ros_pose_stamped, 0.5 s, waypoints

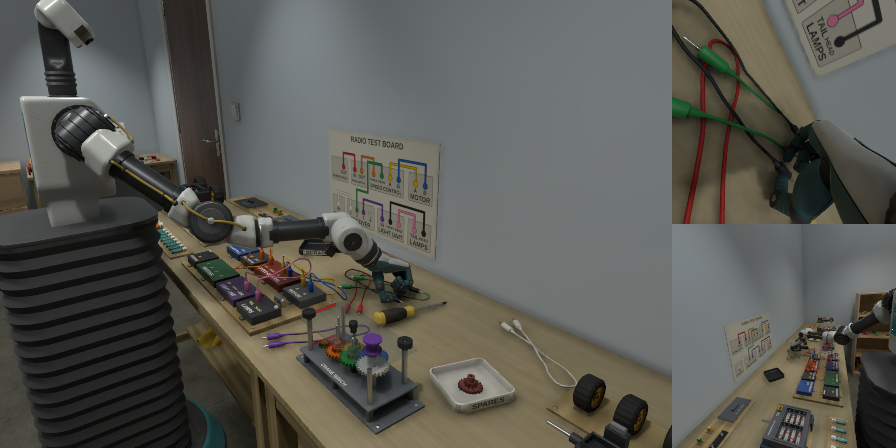R 591 -575 1, 6 -37 -93, 99 16 0, 8, tips 17 31 106, 18 63 108, 6 43 75, -10 40 66, -21 39 59. Base. Camera -93 -1326 533, 53 79 -31, 82 -57 -3
pose: {position: {x: 0.5909, y: -0.5746, z: 0.0009}, orientation: {x: 0.636, y: 0.748, z: -0.121, w: 0.146}}
gripper: {position: 0.0076}
thumb: {thumb_x: 0.0174, thumb_y: 0.0307, thumb_z: 0.1065}
index: {index_x: 0.0181, index_y: 0.0632, index_z: 0.1078}
middle: {middle_x: 0.0062, middle_y: 0.0434, middle_z: 0.0745}
ring: {ring_x: -0.0098, ring_y: 0.0400, ring_z: 0.0659}
little: {little_x: -0.0210, little_y: 0.0394, little_z: 0.0592}
base: {forward: 0.0000, left: 0.0000, turn_left: 0.000}

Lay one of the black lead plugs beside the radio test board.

pose: {position: {x: 0.5909, y: -0.5746, z: -0.0031}, orientation: {x: 0.632, y: 0.750, z: -0.125, w: 0.146}}
gripper: {position: 0.0003}
thumb: {thumb_x: 0.0188, thumb_y: 0.0416, thumb_z: 0.1018}
index: {index_x: 0.0202, index_y: 0.0495, index_z: 0.1030}
middle: {middle_x: 0.0063, middle_y: 0.0433, middle_z: 0.0725}
ring: {ring_x: -0.0097, ring_y: 0.0400, ring_z: 0.0656}
little: {little_x: -0.0214, little_y: 0.0395, little_z: 0.0586}
base: {forward: -0.0001, left: 0.0000, turn_left: 0.000}
